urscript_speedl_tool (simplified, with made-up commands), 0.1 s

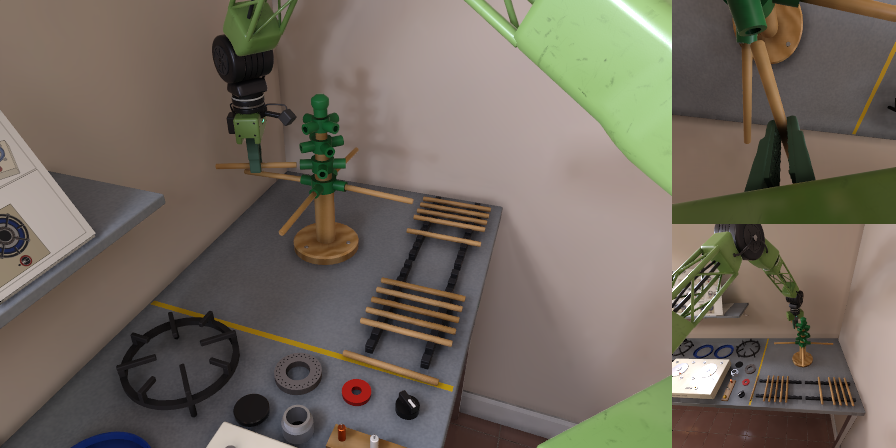R -180 493 975, 0 100 0, 0 0 -100, 10. Base. Camera 688, -1 54 84, 100 3 0

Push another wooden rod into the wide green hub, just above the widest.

speedl(in_tool([0.022, -0.003, 0.000, 0.00, 0.00, 0.00]), a=5)
rq_move(255)
set_base([0.000, 0.000, 0.00])
